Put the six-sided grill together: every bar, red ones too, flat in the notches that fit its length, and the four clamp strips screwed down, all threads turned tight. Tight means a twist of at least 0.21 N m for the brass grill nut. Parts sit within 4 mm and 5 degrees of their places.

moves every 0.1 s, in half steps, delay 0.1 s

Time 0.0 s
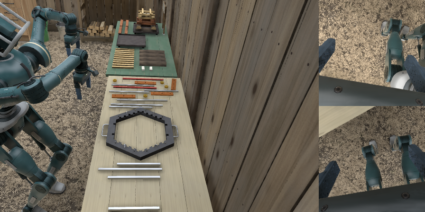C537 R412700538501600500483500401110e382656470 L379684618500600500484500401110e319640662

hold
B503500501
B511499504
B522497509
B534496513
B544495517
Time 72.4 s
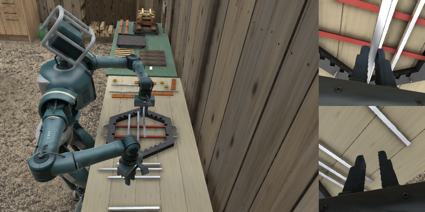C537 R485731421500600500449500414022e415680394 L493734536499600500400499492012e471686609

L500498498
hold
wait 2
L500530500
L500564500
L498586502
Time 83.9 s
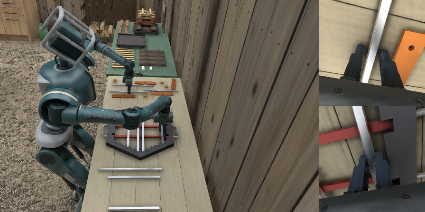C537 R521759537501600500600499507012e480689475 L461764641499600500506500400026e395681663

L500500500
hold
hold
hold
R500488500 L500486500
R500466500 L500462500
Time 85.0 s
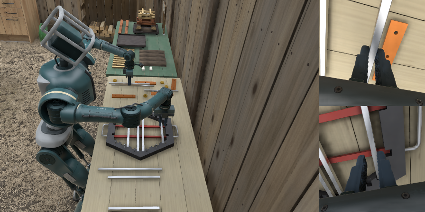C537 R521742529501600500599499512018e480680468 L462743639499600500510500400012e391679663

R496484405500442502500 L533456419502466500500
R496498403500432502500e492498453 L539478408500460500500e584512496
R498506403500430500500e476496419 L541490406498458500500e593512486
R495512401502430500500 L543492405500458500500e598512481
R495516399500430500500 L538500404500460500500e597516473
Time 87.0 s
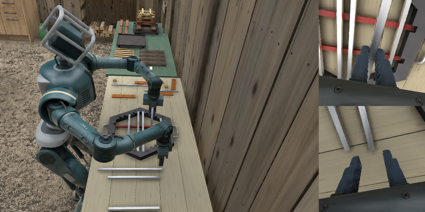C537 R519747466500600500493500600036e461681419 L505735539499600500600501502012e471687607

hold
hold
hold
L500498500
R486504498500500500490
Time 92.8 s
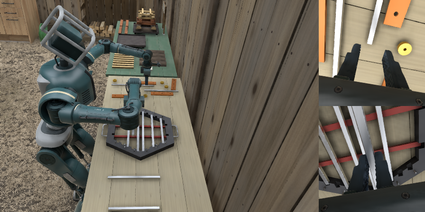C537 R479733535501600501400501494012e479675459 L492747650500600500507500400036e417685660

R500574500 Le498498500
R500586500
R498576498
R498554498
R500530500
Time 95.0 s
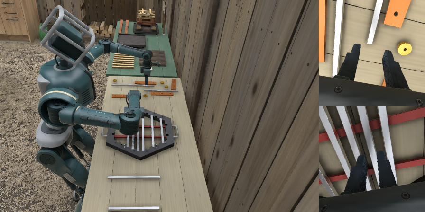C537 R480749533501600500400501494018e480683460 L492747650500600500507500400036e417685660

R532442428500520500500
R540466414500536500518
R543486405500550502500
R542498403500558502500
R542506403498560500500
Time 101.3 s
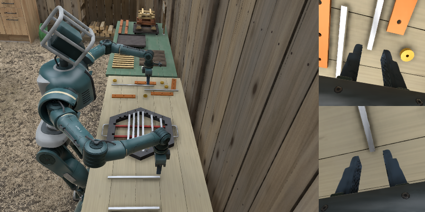C537 R516747453500600500494500600036e454681412 L496749652500600500507500400027e421687659

L574530506e575514463
L574530506e578512456
L570528506e575510453
L560526506502500500500e565516450
L537528504e543516464
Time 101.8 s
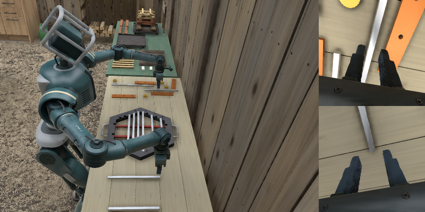C537 R516747453500600500494500600036e454681412 L515757654499600500508500400023e441691648

L511534502
L500526502
L500518500
L500510500
L500502500500498500500
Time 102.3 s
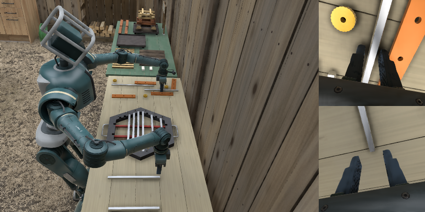C537 R516747453500600500494500600036e454681412 L520764654499600501507501400023e447694643

hold
hold
L500500500500500500477
hold
hold
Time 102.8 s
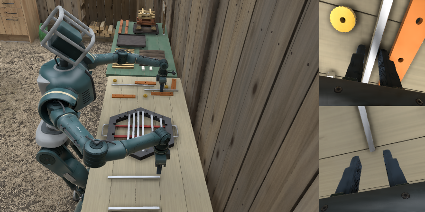C537 R516747453500600500494500600036e454681412 L520764654499600501508501400018e447694643

hold
L500496500
L500476500
L500446500
L500416498
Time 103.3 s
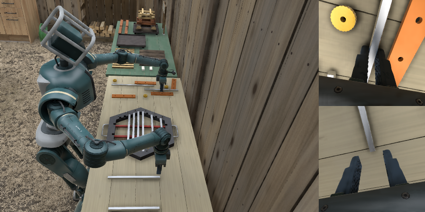C537 R516747453500600500494500600036e454681412 L520763654499600501508501400012e447694643

L499398492500502500500
L497402470500510500500
L496416444500520500500
L494442418500532500500e497478505
L493468402500538500500e504482499
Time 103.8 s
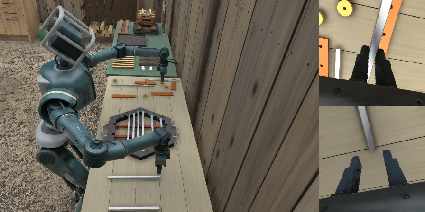C537 R516747453500600500494500600036e454681412 L520739648500600501501501400012e444685646

L492488396498542502500
L494494393498542502500
L494498392500542500500
L494498392500542500500
L494498392498542500500
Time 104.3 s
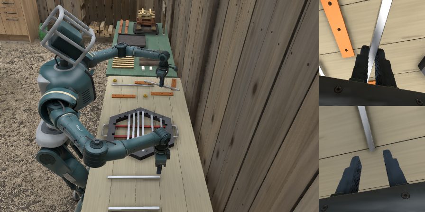C537 R516747453500600500494500600036e454681412 L518735619499600501462501407012e447683644

L494498392498542500500e533496468
L494498393500540500500
L494496393500540500500
L494498393500542500500
L494500393500542500500
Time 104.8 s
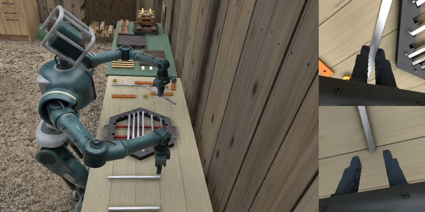C537 R516747453500600500494500600036e454681412 L517734590499600501429500429012e457684634

L492500394498542500500
L492498394498542500500e536492439
L494498393500540500500
L494496393500540498500
L495498401500538498500
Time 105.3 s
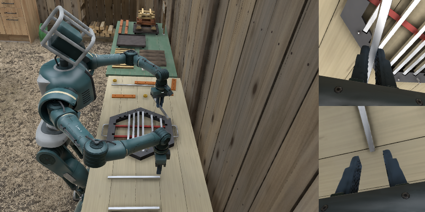C537 R516747453500600500494500600036e454681412 L515734560499600501407500463012e467683618

L495498410498536500500
L496498428498528500500
L497498448500520500500
L498498474500510500500
L499498492
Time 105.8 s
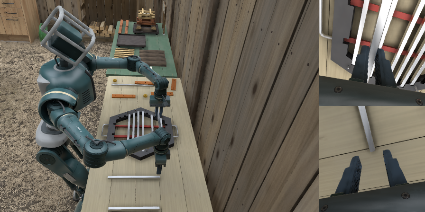C537 R516747453500600500494500600036e454681412 L514734538500600501400500492012e473684601

hold
hold
R480506499500500500490
R457514497 L500504500
R438522494 L498530500
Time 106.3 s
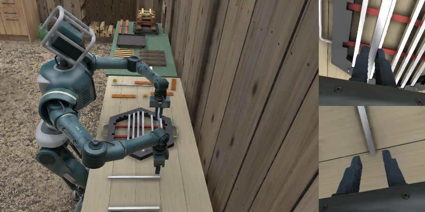C537 R513748453500600500493500600029e453681412 L514735537500600500400500493012e473684600

R428524496 L498562500500498498500e498526502
R426526496 L500584500e498536498
R426524494 L500586498500502500500e495538497
R430524496 L500566498
R440522496500500500500 L500538500
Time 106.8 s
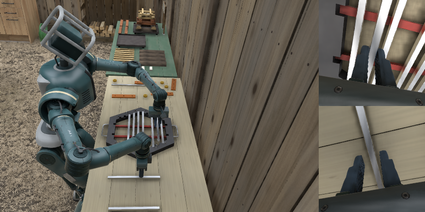C537 R494755452501600500494500600026e441683403 L513754537500600501400500493012e472692599

R465526498 L500522500
R488532500 L500516500
R500528500 L500516500
R502518500 L500514500
R500508500 L500508500
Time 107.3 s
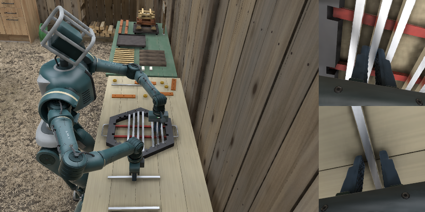C537 R488762451501600500494500600026e436685401 L513760537500600501400500493012e472696599

R500502500
hold
hold
R500500500500500500474 L500500500500500500510
L500500500500500500506
hold
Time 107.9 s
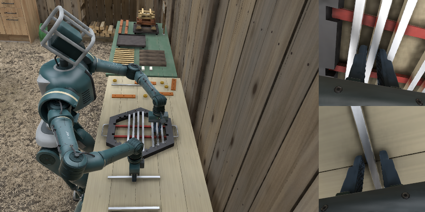C537 R488763451501600500494500600026e436685401 L514761537500600500400500493021e472696598

hold
hold
hold
hold
hold
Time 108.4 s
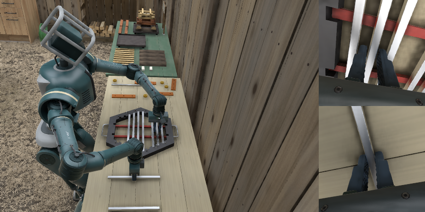C537 R488763451501600500494501600012e436685401 L513761537500600500400500493018e472696598

hold
hold
R500488500 L500486500
R500466500 L498462502
R500436502 L498434513
R501412504e488472492 L497414531
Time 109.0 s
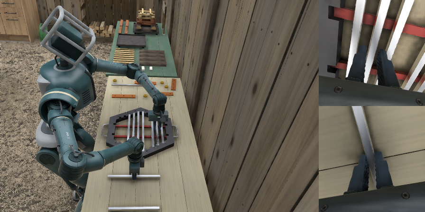C537 R488760451501600500494500600012e436684401 L513757537500600500400500493018e472694599

R498404514500494500500 L495416556500496500500
R491410532500482500500 L494436582500486500500
R485428555500468500500 L491462599500474500518
R481450576500456500500 L490480607500466500500e464488587
R476472587500450500500e554484531 L490494609500460502500e456494585
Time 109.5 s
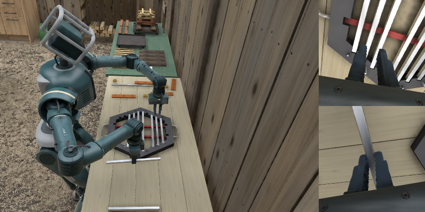C537 R486737458501600500480500598012e437678401 L512738554501600500402501483019e468686616

R475486593500448500500e561484538 L491502611500458502500e451500579
R474494596500448500500e567486547 L491506611500458500500e448502574
R474496596500448500500e568490553 L491508611500458500500e445504568
R475496593502448500500e567492561 L493506611500460500500e446500562
R475498593502450502500e566494568 L492506609500460500500e448500554
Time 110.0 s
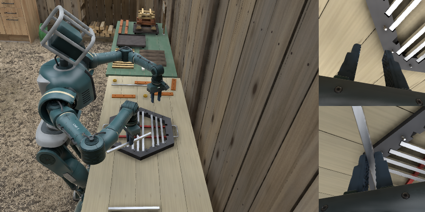C537 R479733484501600499436501577012e454675413 L509739585500600500416500446036e454686637

R474500596500450500500e566494578 L492508609500458502500e447496548
R474500596500448500500e561492585 L493508611500458500500
R474498596500448500500 L491510611500458500500
R476498595502448500500 L490510609500460500500
R475498592502450500500 L492510609500460500500
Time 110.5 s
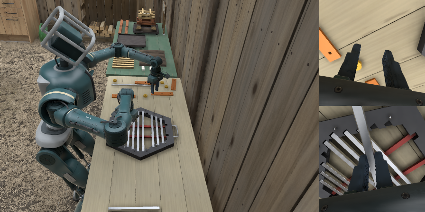C537 R471733510501600500407501537012e471673435 L507741616500600500443500418036e439685650

R478498585500454500500 L492512609500458500500
R480498572500462500500 L490514609500458500500
R485498555502470500500 L490514609500460500500e474492515
R492498534502482500500 L492512605500460500500
R496498513500492500500 L495510598500462500500
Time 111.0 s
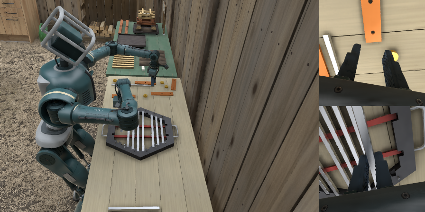C537 R466733532501600500400501497012e479674458 L504745646500600500479500402036e429685656

L494512584500468500500
L495510564502476500500
L497506541502486500500
R500498500
hold
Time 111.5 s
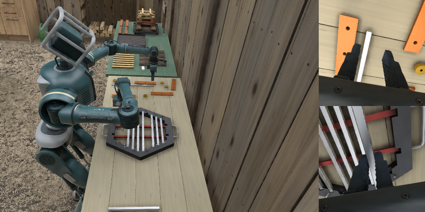C537 R465733533501600500400501493012e479674460 L502747666500600500506500400036e428686656

L500500498500500500500
L500500500
hold
hold
L473508498500500500490
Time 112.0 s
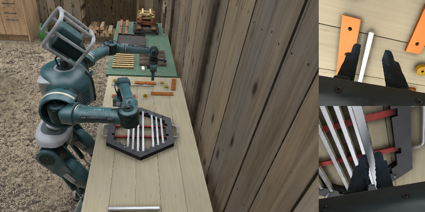C537 R465733533501600500400501493012e479674460 L502747667500600500506500400036e428686656

R500504500 L445518497
R500532500 L421524499
R500562500 L410526497500500500500
R500582500 L404530496500500502500
R500584500 L404530496500500502500
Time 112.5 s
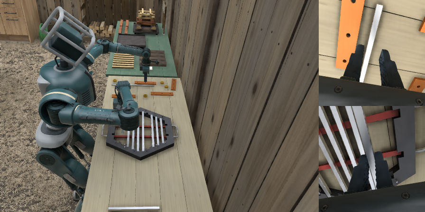C537 R465740533501600500400501493012e480678460 L487752666500600500506500400026e412685661

R498566500 L412526495
R498540500 L424524497
R500522500 L455530500
R500516500 L486534500
R500516500 L500528500
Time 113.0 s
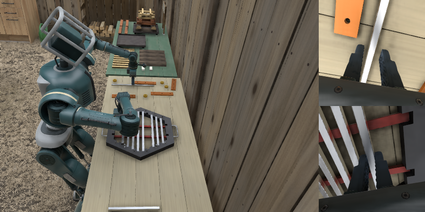C537 R465756534501600500400501493012e480687461 L465760665500600501506501400026e394682663

R500514500 L502518500
R500508500
L500502500
hold
hold
R500500500500500500510 L500500500500500500474
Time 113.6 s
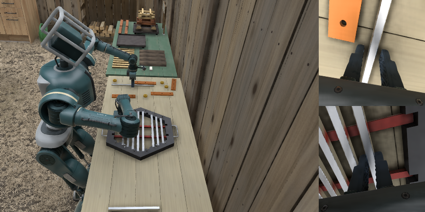C537 R465759534501600500400501493012e480689462 L465764665500600500506500400026e395682663

R500500500500500500506
hold
hold
hold
hold
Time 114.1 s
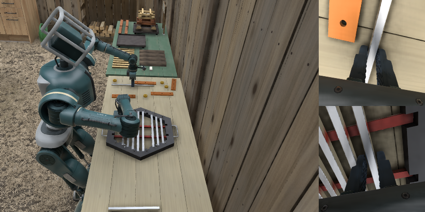C537 R465759534501600500400501493018e480689462 L465764665500600500506500400012e395682663

hold
hold
R500486500 L500486500
R502462500 L500460500
R504436487 L502428498
R504420467 L501402496
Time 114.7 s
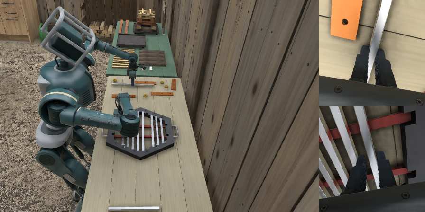C537 R466755534501600500400501493018e480686461 L465761665499600500506500400012e394682663

R511424443500506500500 L505396481502504500500
R515442420500514500500 L510408454500514500500
R516466404500526502518e464476395 L518432426500524500500
R517484396500536502500e451486395 L523458407500532500500
R516496394498540500500e444496396 L527478396500536500500e549510500
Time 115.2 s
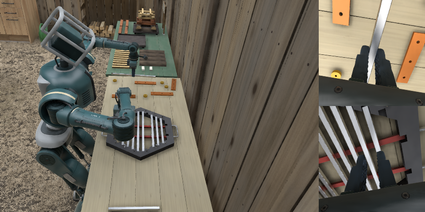C537 R469738516501600501400501505020e474677441 L468737656499600500496500400012e393680663

R514500394498540500500e434504400 L528492394500538500500e559506498
R512504394500542500500e425504405 L528496394500538500500e566506497
R510508393500542500500 L526500394498536500500e574508491
R508508393498542502500 L526498394498536500500
R504508394498540502500 L526496394500538500500
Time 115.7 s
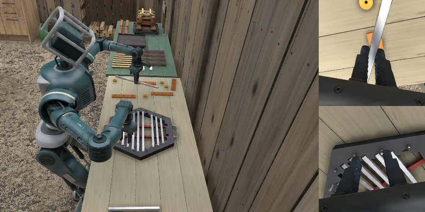C537 R473738487501600501410501543036e455677413 L476734627499600501462500408012e410683662

R502508394498542500500 L526498394500538500500
R500508394500542500500 L526498394500536500500
R496510393500542500500 L528498394500536498500
R494510393498540500500 L528498394498538498500e587502451
R492512394498540500500 L526496394498538500500e587498440
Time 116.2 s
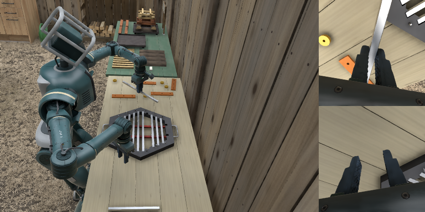C537 R473741457500600501434500575036e427681397 L484734597500600501432501427012e434686653

R488512395498542500500 L526496394500538500500e584502433
R486512395498542500500e417508492 L528498394500536500500e579502426
R484514395500540500500 L528498394498536500500e572500423
R485514401500540500500 L526498394500538500500e565502418
R486512407498538500500 L526496394500538498500e558500413
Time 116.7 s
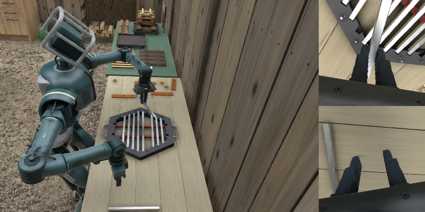C537 R470744428500600501467499594036e403683393 L491735568499600501410499456012e457686634

R486512419498532500500 L527498398500536498500e548498415
R487508437500524500500 L526498404498532498500e542496412
R492506463500514500500 L521498419498528500500e530494426
R497502484498506500500 L516498438500522500500
L512496461500514498500
